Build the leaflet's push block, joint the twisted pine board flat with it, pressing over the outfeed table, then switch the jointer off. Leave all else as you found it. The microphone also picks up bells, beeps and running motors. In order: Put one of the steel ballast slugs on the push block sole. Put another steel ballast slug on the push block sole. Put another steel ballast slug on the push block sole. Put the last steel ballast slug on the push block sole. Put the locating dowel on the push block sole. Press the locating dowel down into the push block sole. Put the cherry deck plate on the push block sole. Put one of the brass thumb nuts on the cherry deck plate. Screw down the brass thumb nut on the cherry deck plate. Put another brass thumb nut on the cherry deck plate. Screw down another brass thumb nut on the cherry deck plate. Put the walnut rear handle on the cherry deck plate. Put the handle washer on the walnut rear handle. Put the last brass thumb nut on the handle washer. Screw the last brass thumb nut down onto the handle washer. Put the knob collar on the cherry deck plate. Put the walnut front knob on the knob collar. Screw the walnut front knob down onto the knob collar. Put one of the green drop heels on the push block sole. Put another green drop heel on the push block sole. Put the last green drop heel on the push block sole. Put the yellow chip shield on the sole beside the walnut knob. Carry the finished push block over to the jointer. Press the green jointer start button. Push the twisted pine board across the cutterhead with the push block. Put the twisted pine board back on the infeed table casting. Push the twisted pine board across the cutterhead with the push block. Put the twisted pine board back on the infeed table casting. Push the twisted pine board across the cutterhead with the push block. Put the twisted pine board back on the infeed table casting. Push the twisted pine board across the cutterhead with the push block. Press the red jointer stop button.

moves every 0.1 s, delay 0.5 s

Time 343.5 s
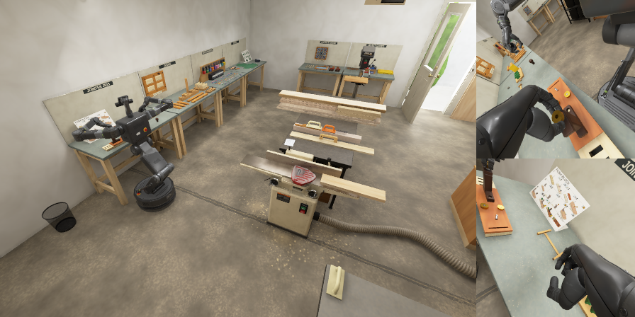C536 R182803917500600499400500497006t518532606i518562608m506543574r490540566l478539559e280760899 L120813812500600499436499423019t516471624i523438625m506437625r490457556l478459551e099769721

L500500498500443500500t499502500i500498500m500497500
L500499498500442499500t500503500i499498500m500496500
L500499499501446499500t500502500m500497500e507486461
L501499500501449500500m500499500e507478468
Re500500500 L501499500501454500500t499500500i500498500r500502504l500501503
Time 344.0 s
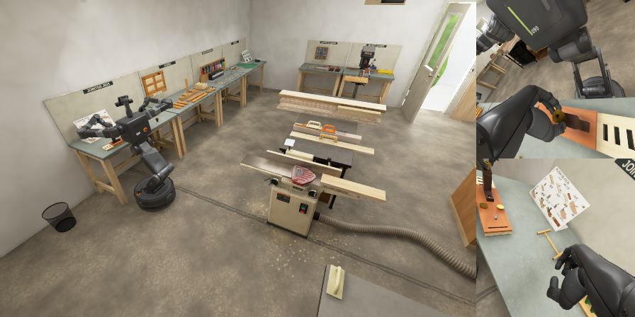C536 R182803917500600499400500498006t518532606i518562608m506543574r490540566l478539559e279760899 L120814812500600500401500484023t517473625i524435626m506436625r490457556l478459551e097772736

L501498500501457499500r500501503
L500498499500458499500r500502507l501502506e503480496
L500501498500458500500t499500500l500500504
L499500499500458500500i501500499r500500504l500500502
L499499500500456500500r500500502l500500502
